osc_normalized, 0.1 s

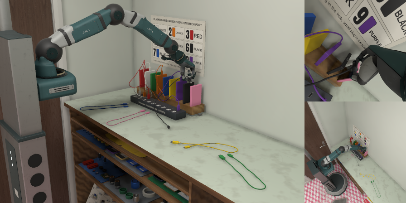R 795 -98 182, 4 -12 -99, 100 1 4, 4, tips 17 33 106, 19 59 107, 7 45 63. Base. Camera -550 -1573 732, 56 76 -32, 80 -60 -1

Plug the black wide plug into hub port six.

[0.015, 0.002, -0.037, 0.000, 0.000, 0.000, 1.00, 0.000, 0.000, 0.000, 0.000, 0.000, 0.000, 0.000, 0.000, 0.000, 0.000, 0.000, 0.000]
